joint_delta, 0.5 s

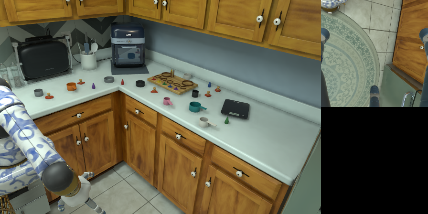R joints 76 39 14 86 14 74 -71, 319 -370 103, 23 40 -89, 97 -3 24, 142, tips 0 -82 147, 71 41 147, -71 41 147. Torso joints 580. Base. Camera 314 -971 795, 36 79 -50, 92 -39 4

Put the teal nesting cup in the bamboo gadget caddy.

R499504500495499502502500t500500500i500500500m500500500 B531502521
